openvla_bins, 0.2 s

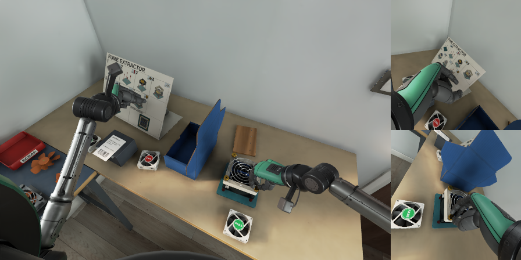R 207 187 631, 0 65 76, -67 -56 49, 1, tips 11 42 123, 24 59 126, 7 57 126, -10 40 66, -21 39 59. L -188 -108 645, 57 4 82, 68 55 -49, 8, tips 15 -31 124, 15 -63 125, 7 -44 75, -10 -40 66, -21 -39 60. Base. Head 15 48. Camera 713, 0 -67 -74

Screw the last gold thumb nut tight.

128 128 128 128 148 151 12 129 127 129 128 126 128 128 128 128 128 128 128 128 128 128 128 128 128 128 128 128 21 128 128 128 128 128 128 128 128 128 128 128 128 128 128 128 128 128 128 128 128
